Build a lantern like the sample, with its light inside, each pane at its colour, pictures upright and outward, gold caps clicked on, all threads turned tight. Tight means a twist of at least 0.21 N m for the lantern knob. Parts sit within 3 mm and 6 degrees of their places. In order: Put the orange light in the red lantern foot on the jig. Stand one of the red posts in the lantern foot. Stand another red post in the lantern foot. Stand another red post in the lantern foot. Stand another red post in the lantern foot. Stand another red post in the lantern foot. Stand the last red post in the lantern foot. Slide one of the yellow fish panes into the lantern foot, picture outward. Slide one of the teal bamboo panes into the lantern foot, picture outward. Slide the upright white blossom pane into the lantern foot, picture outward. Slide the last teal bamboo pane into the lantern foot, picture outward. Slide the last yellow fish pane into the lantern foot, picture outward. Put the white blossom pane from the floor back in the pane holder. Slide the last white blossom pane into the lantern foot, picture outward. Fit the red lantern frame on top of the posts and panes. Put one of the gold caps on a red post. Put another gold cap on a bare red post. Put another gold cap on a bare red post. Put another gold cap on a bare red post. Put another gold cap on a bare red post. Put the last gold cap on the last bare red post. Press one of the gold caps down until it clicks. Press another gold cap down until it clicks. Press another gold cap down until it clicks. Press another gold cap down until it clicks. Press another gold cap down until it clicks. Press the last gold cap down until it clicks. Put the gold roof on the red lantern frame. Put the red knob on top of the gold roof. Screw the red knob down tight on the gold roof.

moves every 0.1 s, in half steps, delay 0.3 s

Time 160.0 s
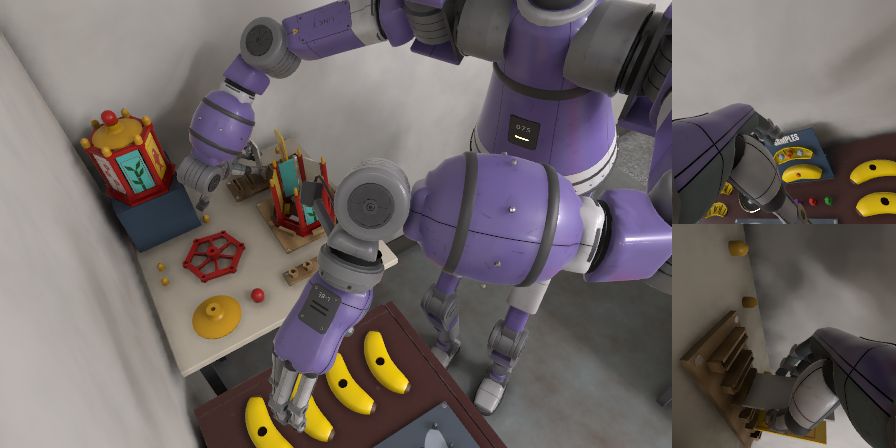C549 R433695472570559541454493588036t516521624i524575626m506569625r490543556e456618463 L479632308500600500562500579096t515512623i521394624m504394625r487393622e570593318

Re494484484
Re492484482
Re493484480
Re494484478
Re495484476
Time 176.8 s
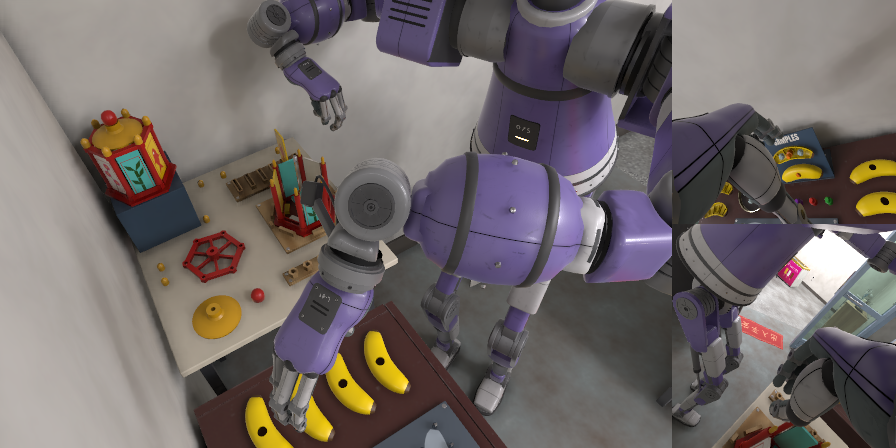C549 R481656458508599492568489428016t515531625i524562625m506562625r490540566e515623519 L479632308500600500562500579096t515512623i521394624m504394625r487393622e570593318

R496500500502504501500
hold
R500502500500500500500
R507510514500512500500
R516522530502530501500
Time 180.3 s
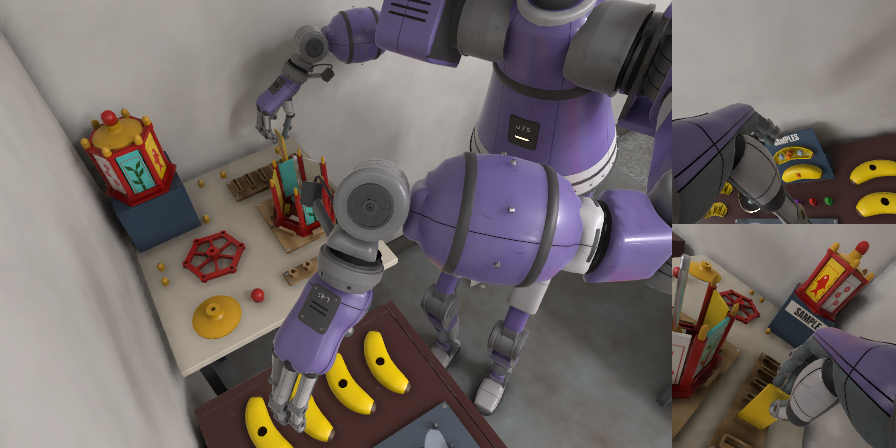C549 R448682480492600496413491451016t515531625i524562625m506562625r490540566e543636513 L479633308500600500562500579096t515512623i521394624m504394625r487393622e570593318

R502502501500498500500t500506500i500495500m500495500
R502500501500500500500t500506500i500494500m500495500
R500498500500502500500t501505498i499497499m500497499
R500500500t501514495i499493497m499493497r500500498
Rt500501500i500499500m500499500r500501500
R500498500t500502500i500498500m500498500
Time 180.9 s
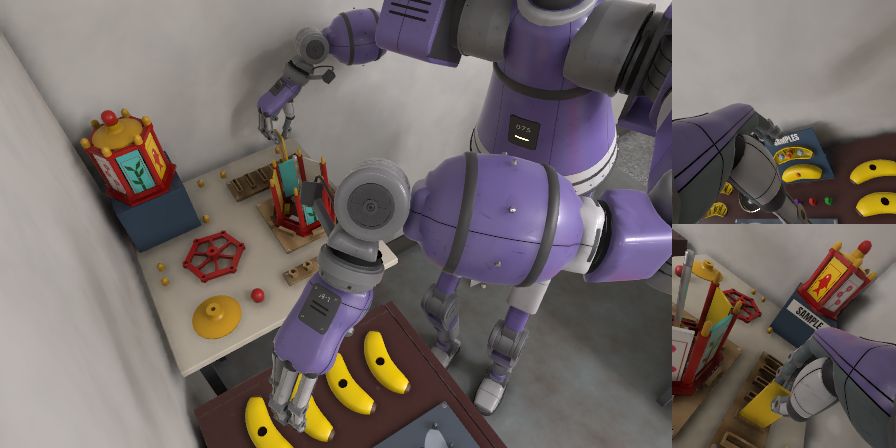C549 R448683480492600496414491450006t515537625i524557626m506557625r490540566e543637513 L479632308500600500562500579096t515512623i521394624m504394625r487393622e570593318

R500494500t501509497i499495499m500495498r500500498
R500490500t502516494i498492497m499492496r500500497
R500486500t501512496i499495498m499495497
R500480500t501509497m500495498r500500497
R500478500t501507498i499496499m500496499r500500497
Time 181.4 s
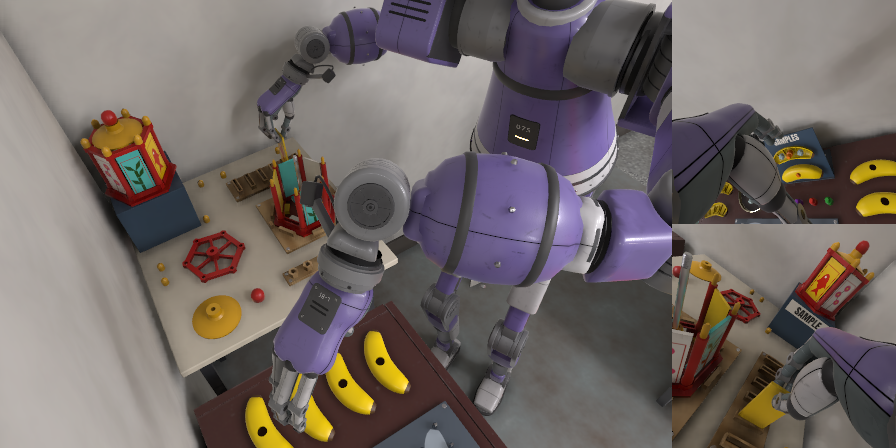C549 R448682480492600496413491451000t515540624i524555625m506555625r490541565e544636513 L479633308500600500562500579096t515512623i521394624m504394625r487393622e570593318

R500486500t501506498m500497499
Rt500505498i499497499r500500497
Rt500503499i500498499m500498499
Rt500502499m500499499r500501499
R498496499i500499500r500501501
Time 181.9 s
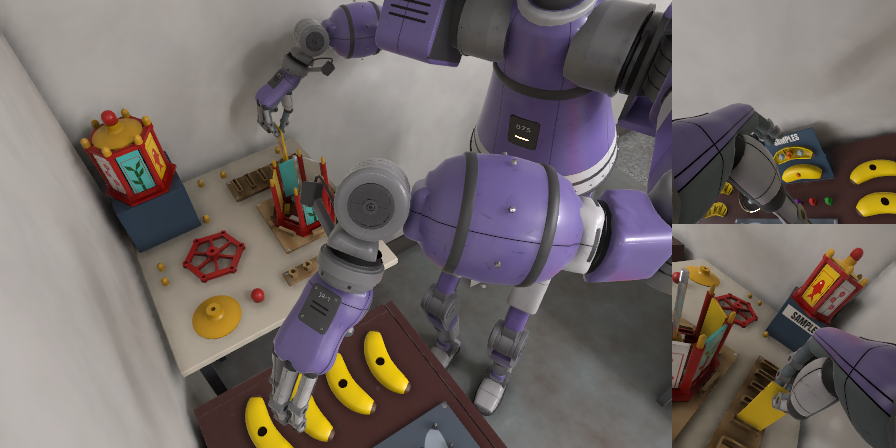C549 R448678480492600496413491451000t515540624i523555625m506555625r490541560e543635514 L479632308500600500562500579096t515512623i521394624m504394625r487393622e570593318

R496484494
R491472485500498500500t500505499i500498499m500498499
R479470472500488500500t501506499i499497499m500497499
R472476458500478500500t501506498r500500499
R468484452500470500500
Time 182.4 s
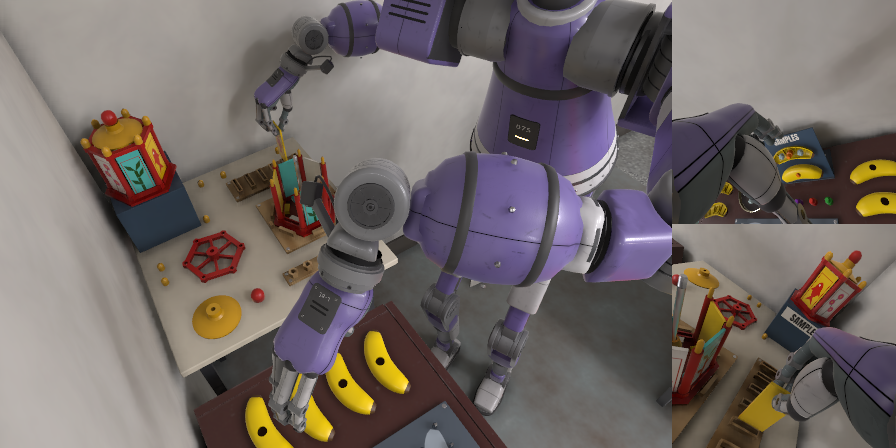C549 R447675479492600496413491451002t515539624i524555626m506555625r490542559e543634514 L479632308500600500562500579096t515512623i521394624m504394625r487393622e570593318

R468490452498466499500t500504499m500498499
R471496455498466499500t500502499i500498499
R472498454499464502500r500500501
R474498452499464502500m500499500r500500502
R477498451500464500500t500504499
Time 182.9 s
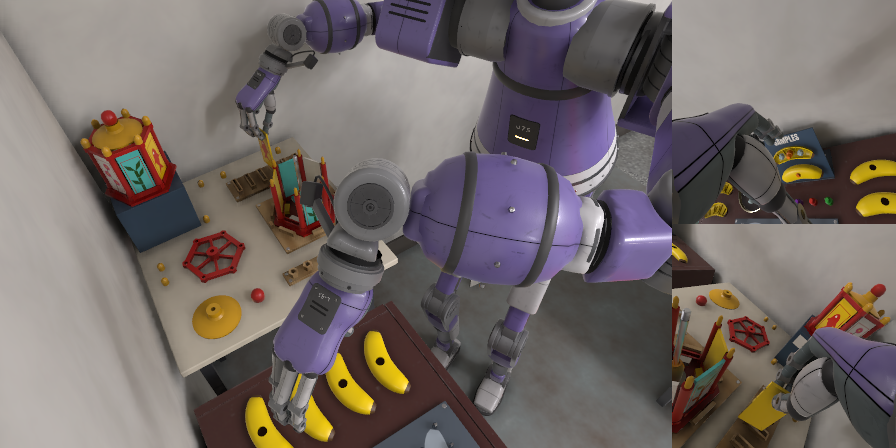C549 R440670468494600494427491432001t515539624i523555625m506555625r490542559e528632517 L479633308500600500562500579096t515512623i521394624m504394625r487393622e570593318

R480500448500466500500t501508498i500497499m500497499r499500500
R485500448497466501500t501509498m499496498r500500498
R490498446497464501500t501507498i499497499
R496498448500464500500t500505498r500501498
R501500446500464500500t500503499i499498499m500498499
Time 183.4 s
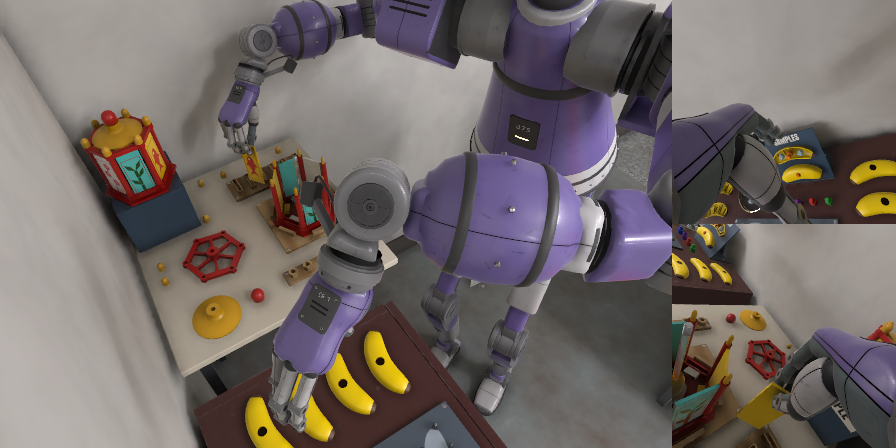C549 R434670454496600492454491412000t515539624i524554625m507555625r490542560e511630515 L479632308500600500562500579096t515512623i521394624m504394625r487393622e570593318

R503500445498466499500t500502499r500500501
R507500447498466499500
R509500447500464500500t500504499
R513500447500464500500t501506499m500498499
R517500449498466499500t501508498i500497500m500497499r500500499
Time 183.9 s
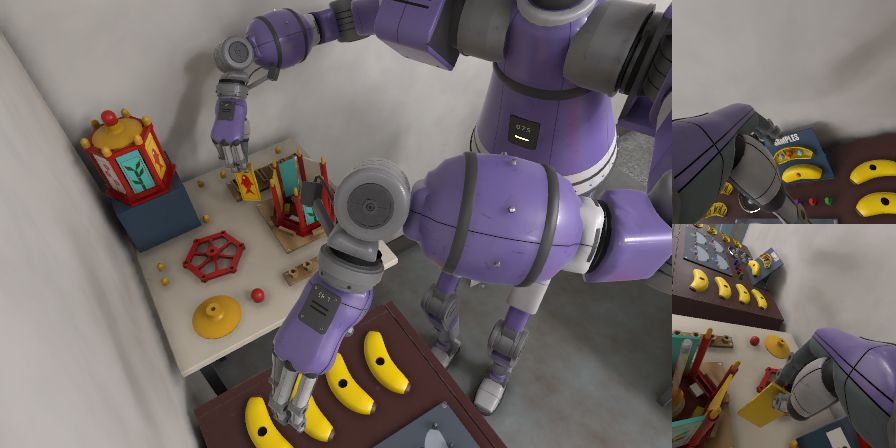C549 R433670440499599490485490402001t515538624i523555625m506555625r490542558e496628510 L479632308500600500562500579096t515512623i521394624m504394625r487393622e570593318

R523500449498464499500t501507498i500497499
R528500453498464499500t500505498
R533500457500466500500t500503499i499498499m500498499
R538500462500466500500t500502500r500500501
R540500467498464499500t500502500i500499500r500499502e469476481
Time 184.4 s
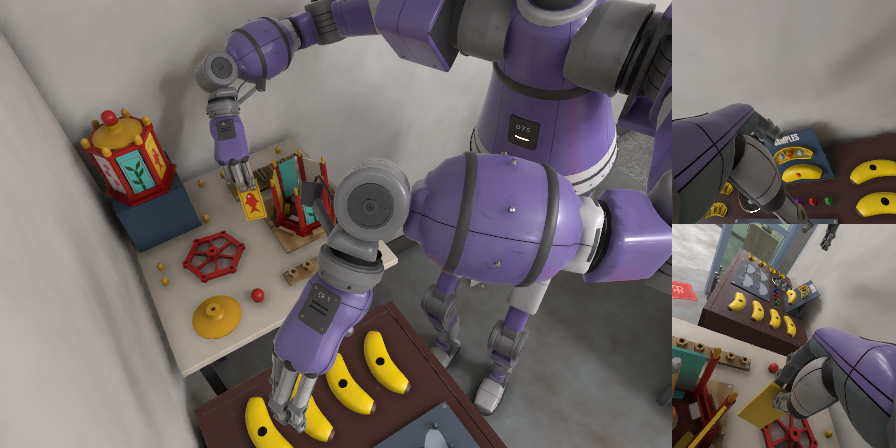C549 R438670426503599490519489402000t515539624i524555625m506555625r490542558e484624504 L479632308500600500562500579096t515512623i521394624m504394625r487393622e570593318

R543500470498464499500t500502499i500499500m500499499r500499503
R548498474498466499500t500501499r500499503
R550500478498466499500
R551500482498464499500r500500502
R551500487501464498500t501503500e475472481
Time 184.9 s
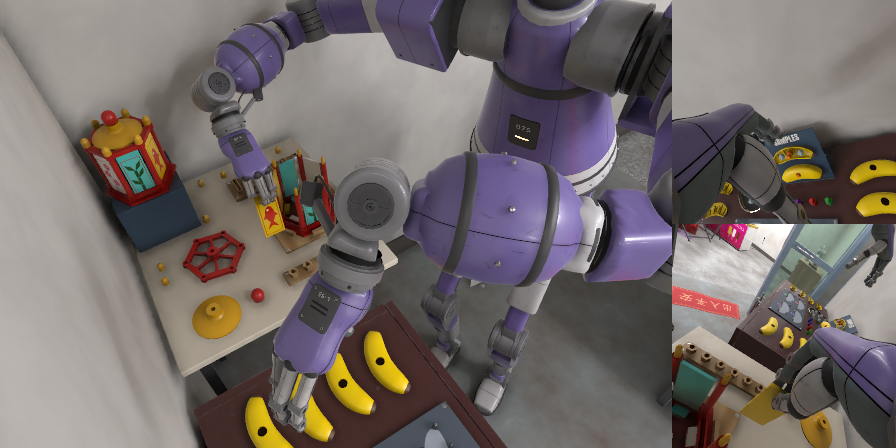C549 R449670416506599491550489414002t515538624i524555625m506555625r490541561e475619498 L479632308500600500562500579096t515512623i521394624m504394625r487393622e570593318

R551500491501466498500t501505499e478470484
R554500496498466499500r500500499
R554500505498464499500t500503499
R550502515501464498500i500498499
R550502521501464498500t500502500
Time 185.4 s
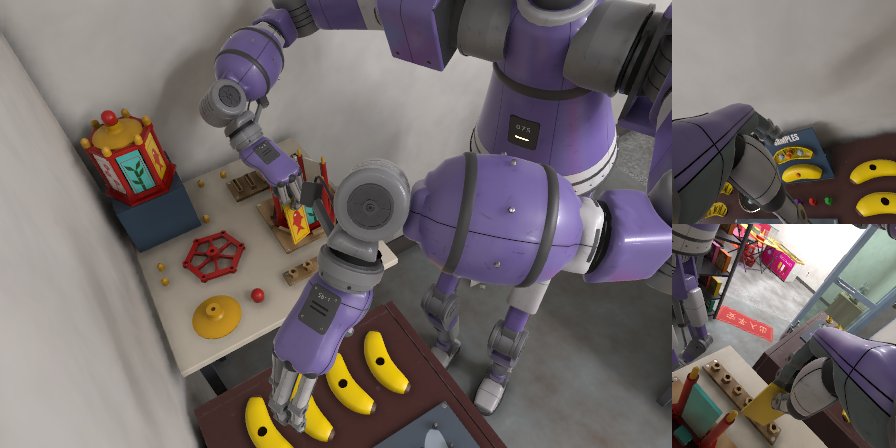C549 R463670412510599493575488435001t515539624i524555625m507555625r490541563e469613494 L479633308500600500562500579096t515512623i521394624m504394625r487393622e570593318

R548502526500464500500t500501500i500499500m500499500r500500501
R543502533500464500500
R539502536501466498500
R535504541501464498500r500500501e500488504
R532504544501464498500
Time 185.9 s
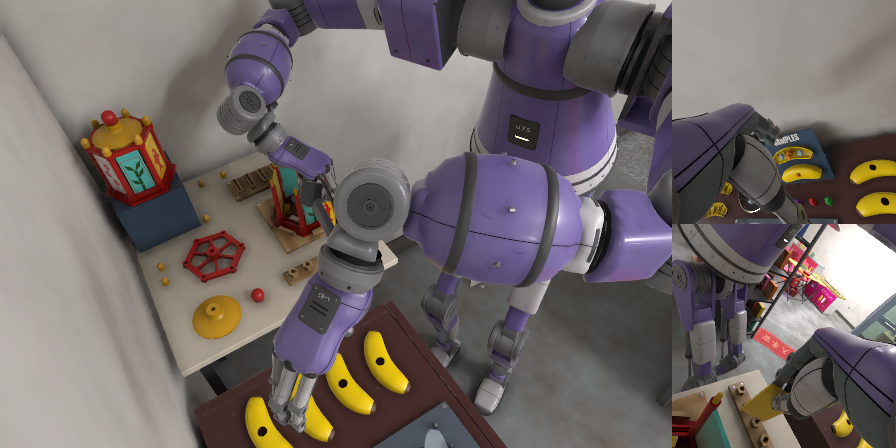C549 R476671417511599496592488463002t515538625i524555625m507555625r490541562e468611493 L479633308500600500562500579096t515512623i521394624m504394625r487393622e570593318

R524504551501466498500r500500501
R513506557501468498500
R493512562500480500500
R474516563500492500500
R467518547
